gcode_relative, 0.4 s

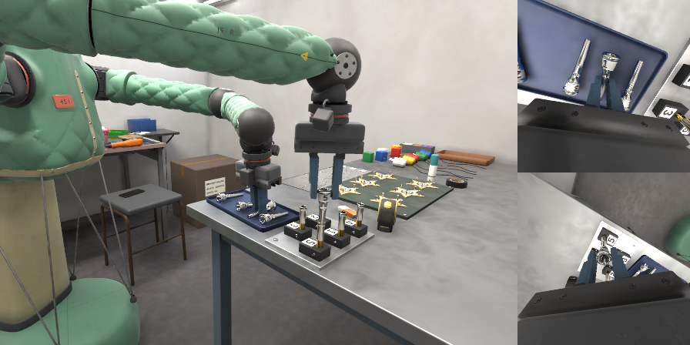R 966 -419 936, 1 0 -100, -100 -6 -1, 26. L 825 -238 820, 6 7 -100, 81 -59 0, 11. Camera 926 -948 1106, -14 96 -26, 99 15 2

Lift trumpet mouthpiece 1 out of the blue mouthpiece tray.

T1 G91 G1 X0.5 Y0.2 Z3.9 A0.0 B0.0 C0.0 S39.7
T2 G91 G1 X4.0 Y-2.7 Z25.3 A3.1 B-8.7 C-2.5 S0.3
